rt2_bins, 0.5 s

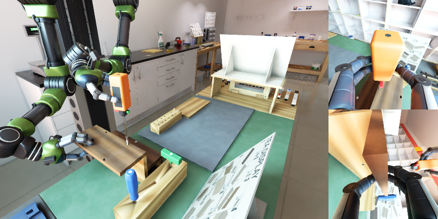R 420 -320 142, 56 83 1, 0 0 100, 8, tips 0 -13 144, 12 12 146, -12 12 146. L 529 -240 332, 87 27 -41, 30 -95 1, 35, tips 0 26 145, 12 -26 145, -12 -26 145. Base. Camera 932 -538 534, -55 70 -46, 79 61 -1

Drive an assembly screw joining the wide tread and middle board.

0 128 128 128 128 128 128 255 128 128 128 128 128 128 128 128 128 128 128 126 128 128 128 215 128 128 128 128 128 128 128 128 128 128 128 128
